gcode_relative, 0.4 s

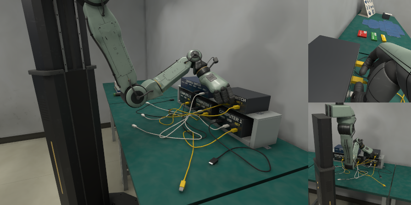R 525 313 961, 36 25 -90, 61 -79 3, 9, tips 22 37 128, 23 77 131, 8 52 87, -13 48 77. Base. Camera 571 -521 1211, -43 85 -30, 90 44 -2

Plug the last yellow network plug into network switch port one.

G91 G1 X-24.6 Y-25.7 Z34.0 A0.0 B0.0 C0.0 S10.7
M100 (index) 1.0 0.3 -0.1
M100 (middle) -1.0 -0.8 1.2
M100 (ring) 0.0 0.0 1.0
